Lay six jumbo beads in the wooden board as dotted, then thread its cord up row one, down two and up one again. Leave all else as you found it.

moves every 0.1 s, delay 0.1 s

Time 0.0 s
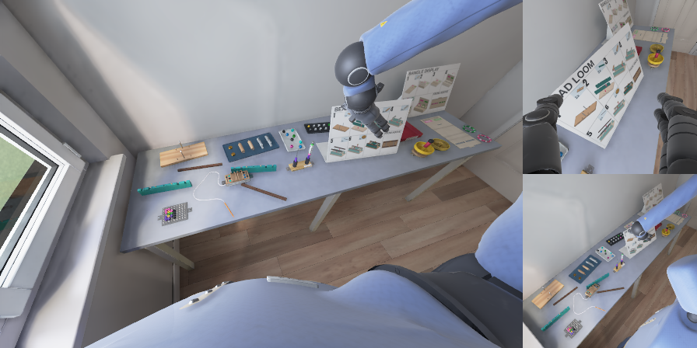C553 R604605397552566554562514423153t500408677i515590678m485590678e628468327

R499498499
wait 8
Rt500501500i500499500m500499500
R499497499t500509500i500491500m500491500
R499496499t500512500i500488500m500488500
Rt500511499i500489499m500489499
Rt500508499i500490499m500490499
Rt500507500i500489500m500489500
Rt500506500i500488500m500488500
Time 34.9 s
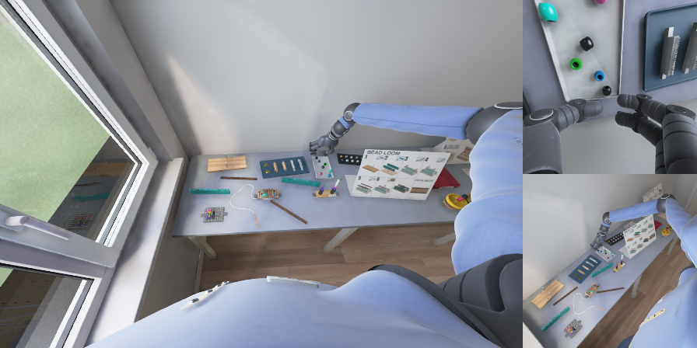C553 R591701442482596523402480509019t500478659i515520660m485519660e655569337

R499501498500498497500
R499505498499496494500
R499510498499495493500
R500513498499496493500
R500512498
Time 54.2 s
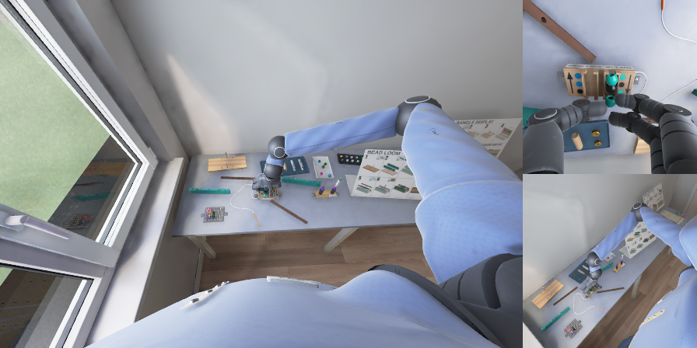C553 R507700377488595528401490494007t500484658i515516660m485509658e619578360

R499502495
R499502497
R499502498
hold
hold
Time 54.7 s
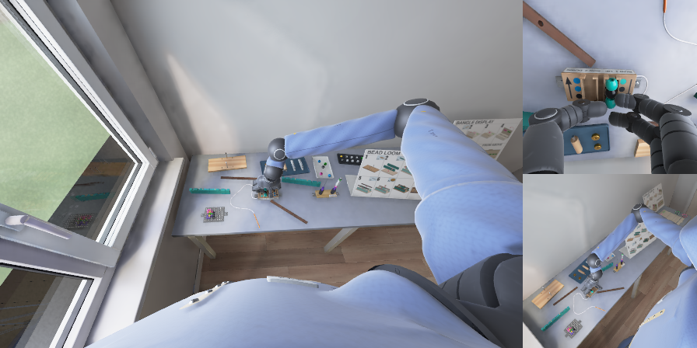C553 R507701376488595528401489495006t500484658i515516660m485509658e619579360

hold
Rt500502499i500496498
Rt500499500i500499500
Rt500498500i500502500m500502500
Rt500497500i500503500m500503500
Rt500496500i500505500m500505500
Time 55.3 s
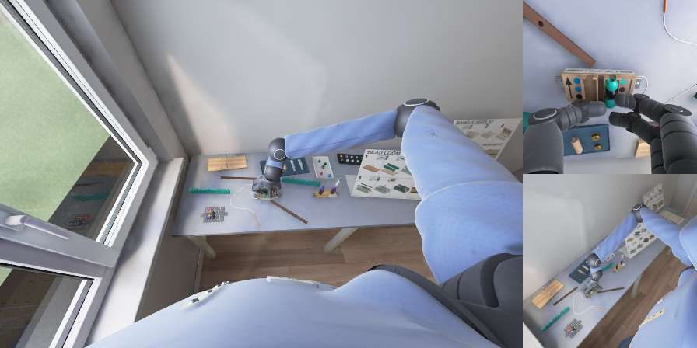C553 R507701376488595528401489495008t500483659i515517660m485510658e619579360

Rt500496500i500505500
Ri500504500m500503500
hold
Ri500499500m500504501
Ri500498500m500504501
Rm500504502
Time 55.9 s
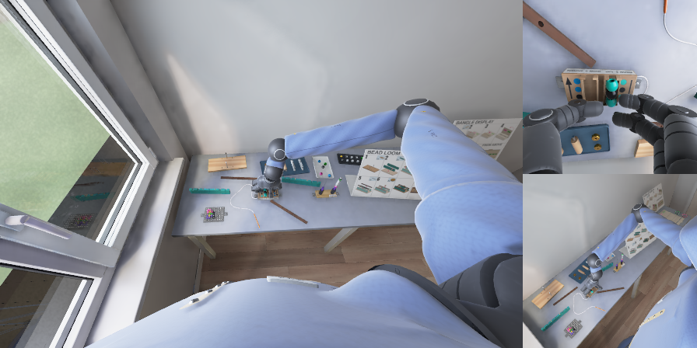C553 R507701376488595528401489494018t500478658i515522660m485515658e619579360

hold
Rm500502501
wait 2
R500493499
R500486499
R504478501
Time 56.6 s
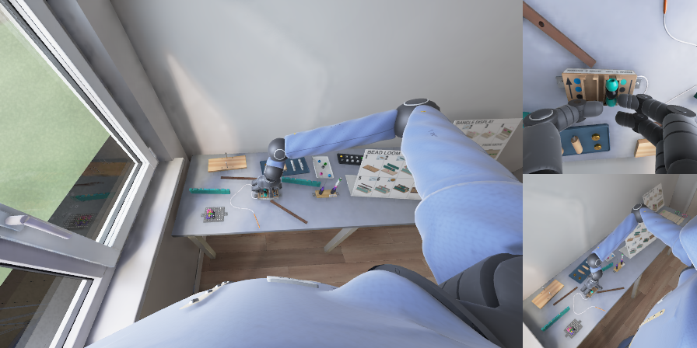C553 R507700376488595528401489494019t500478658i515520660m485520660e619579360

R511474503501501499500
R524472506502502499500e523479492
R536474510502502498500e533479486
R546480513503502498500e540481479
R551486514503503497500
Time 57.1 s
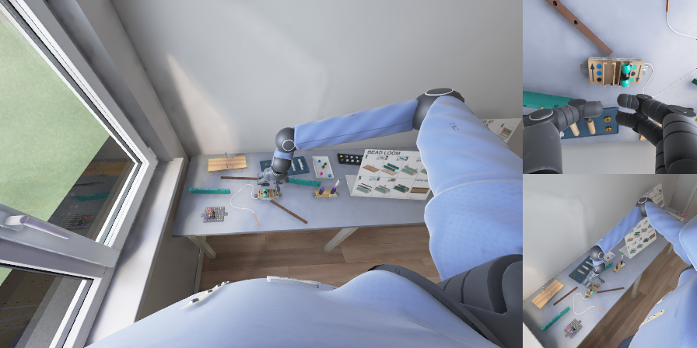C553 R517688379490595530401491496019t500478658i515520660m485520660e628570357

R553492515503503497500
R554496516503502496500e540494471
R554498516502502496500e538493471
R554498516501503497500e536491470
R553498516500503497500
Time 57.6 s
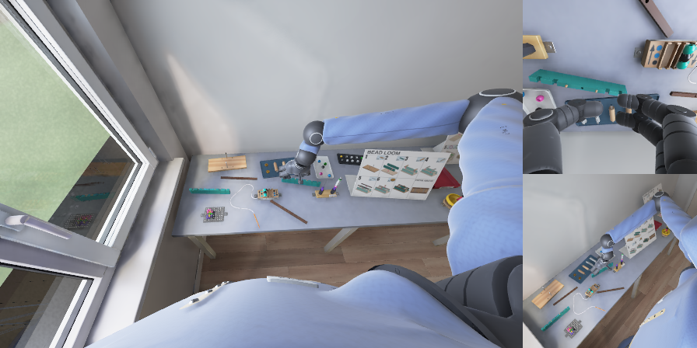C553 R545684388496594535400496500019t500478658i515520660m485520660e649564343

R555498516499502497500
R555499516497502497500
R554500516495502498500e523494475
R553503517493502499500e518492480
R554508517491502499500e514496484
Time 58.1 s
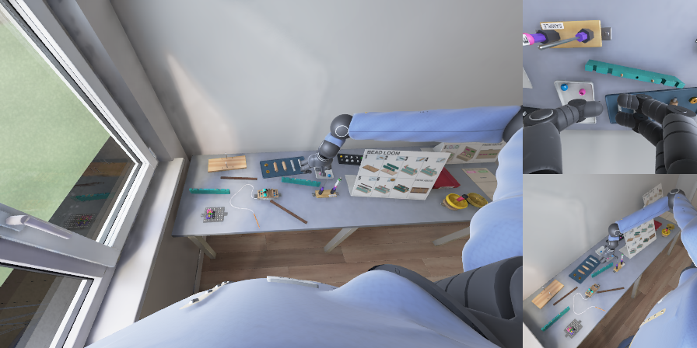C553 R575685397502595531400500504019t500478658i515520660m485520660e664560328

R550515516489501500500e506502492
R543522514487501501500e497504503
R533524511487501501500
R523521508490501501500
R512518503494501500500
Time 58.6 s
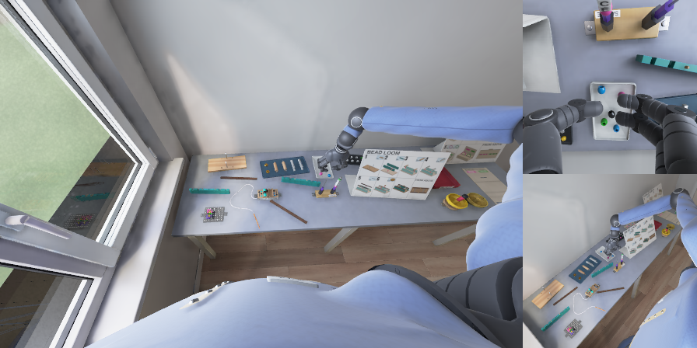C553 R599695404500599510400500506019t500478658i515520660m485520660e666560326

R505512500
R500505499
R499501499
hold
hold
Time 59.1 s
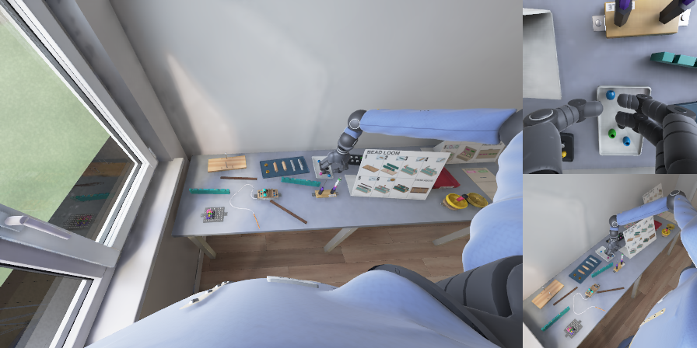C553 R603701405500600505400500507019t500478658i515520660m485520660e664563328

hold
R499501499502497500500
R499505499504495500500
R499509499504496500500
R499511499503497500500
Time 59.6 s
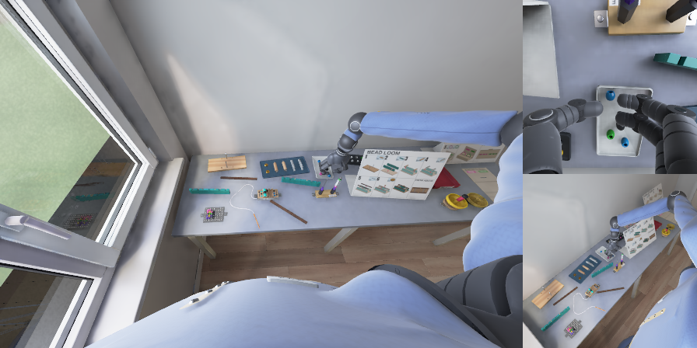C553 R603703405500600508400500502019t500478658i515520660m485520660e665564327

R499511499502498500500
R499508499
R499504499
hold
hold
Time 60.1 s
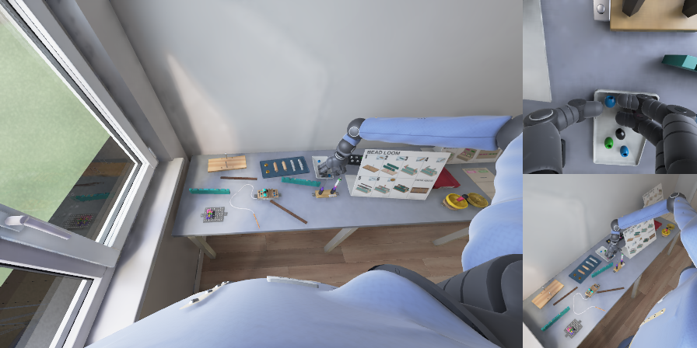C553 R603708405500599510400500500019t500478658i515520660m485520660e665566326

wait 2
Rt500505500i500496500m500496500
Ri500495500m500495500
Rt500505500i500495500m500495500
Rt500504500i500496500m500496500
Rt500499500i500499500m500499500
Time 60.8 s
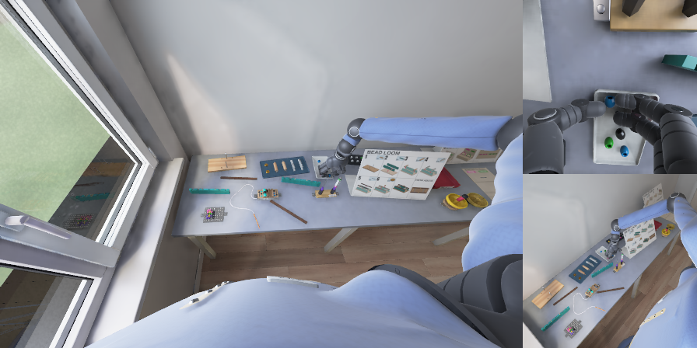C553 R603708405500599510400500500011t500483659i515516660m485516660e665566326

Rt500501498i500498498m500499499
Rt500503497i500496498m500498498
Rt500504497
Rt500505498i500495498m500497499
hold
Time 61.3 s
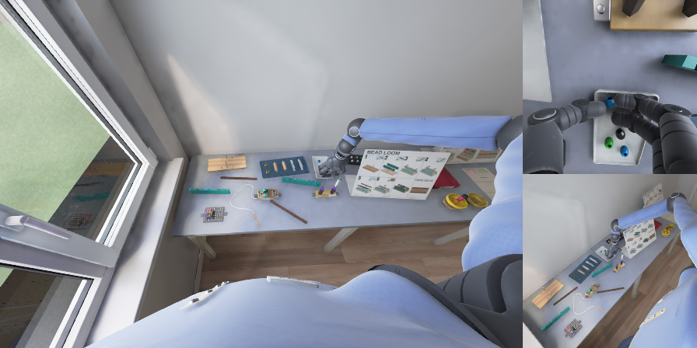C553 R603708405500599510400500500009t500483658i515516660m485513658e665566326

hold
Rt500505498i500494497m500498500
Ri500493497
hold
R499496500
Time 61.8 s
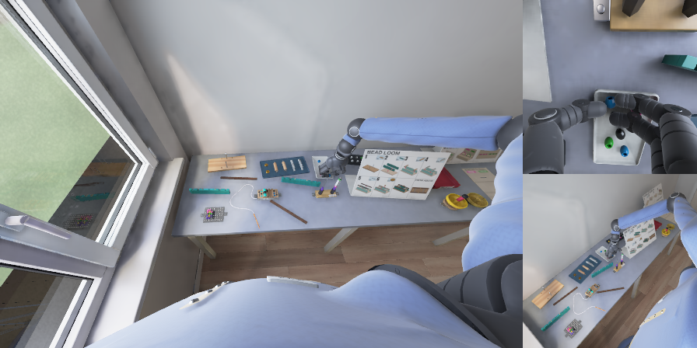C553 R603708405500599510400500500007t500484658i515516660m485510658e665566326

R499491501
R498483502
R497475504501500500500e501488501
R492470504502500500500e501486501
R482468504504501499500e500491501
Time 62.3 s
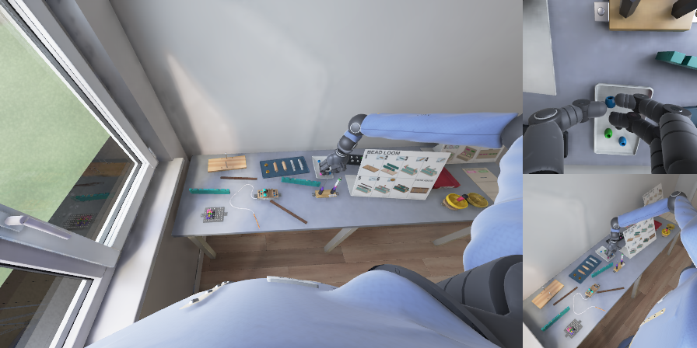C553 R602702407500599511400500500007t500484658i515516661m485509658e666563326

R470469501506501499500e499494502
R459472496509501500500e498495503
R451476490510502500500e495499506
R446483484510502501500e492502509
R445491479508501501500e487505514
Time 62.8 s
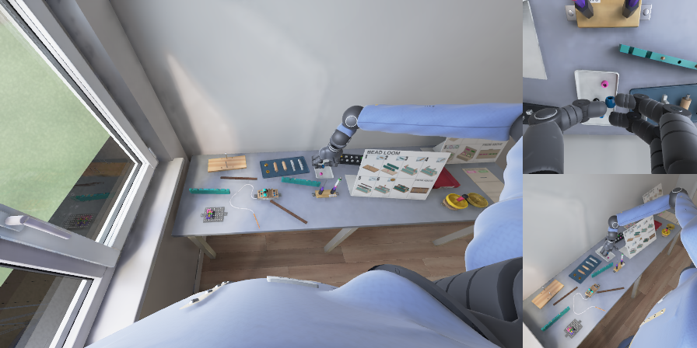C553 R585687406501597524400500502007t500484658i515516661m485509658e665559327

R445496475507501502500e485509515
R447498474505502502500e483510518
R448500472503501503500e480510519
R449501471500501504500e477509520
R450502470498501505500e476510519
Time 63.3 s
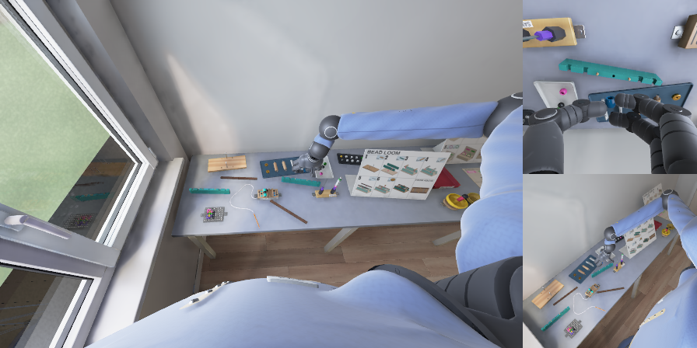C553 R557685394499594535400497505007t500484658i515516661m485509658e656562337

R450501470496500505500e476510519
R450503469493499506500e478511517
R452505470491499506500e479511516
R453507470489499507500e478512514
R458509474488499507500
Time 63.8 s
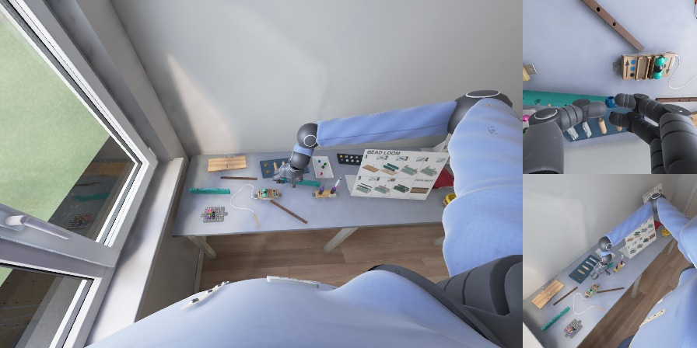C553 R531687378490596526401488506007t500484658i515516661m485509658e642567348

R466511480487498507500
R477513487489498505500
R489513494494499503500
R496510497
hold
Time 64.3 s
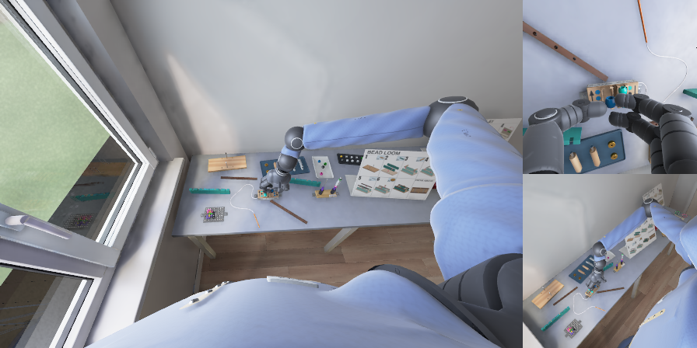C553 R515694369481598508402480507007t500484658i515516661m485509658e634574352

hold
hold
Ri500492496
hold
hold
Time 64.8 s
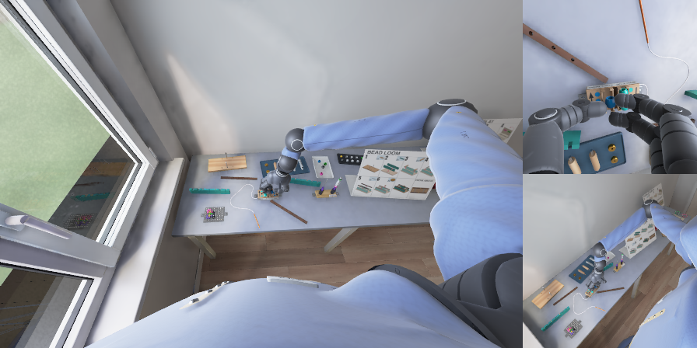C553 R515695369480598508402479507007t500484659i515516661m485509658e634575352

R499505501499500500500
R499510503499501500500
R499513503
R499512501
R499508498t500504498e500504499
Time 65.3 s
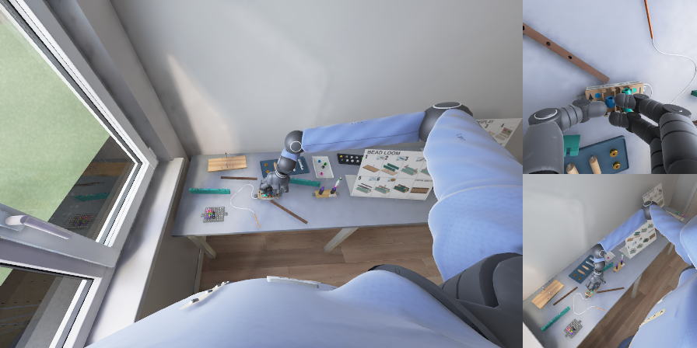C553 R515700370480598507402479508007t500484659i515516661m485509658e634578352

R499504496
hold
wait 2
Rt500503498i500494497
Rt500501500i500498499
Rt500499500i500501500m500501500
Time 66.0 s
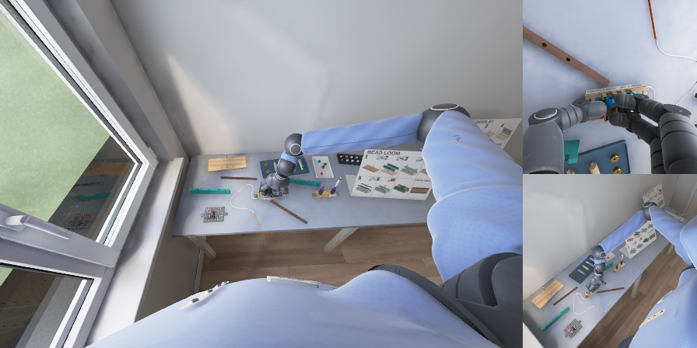C553 R515702369480598507402479508007t500484659i515516661m485509658e633579352

Rt500497500i500502500m500502500
Rt500496500i500504500m500504500
Rt500495500i500505500m500505500
Rt500495500i500502500m500507501
Rm500506501
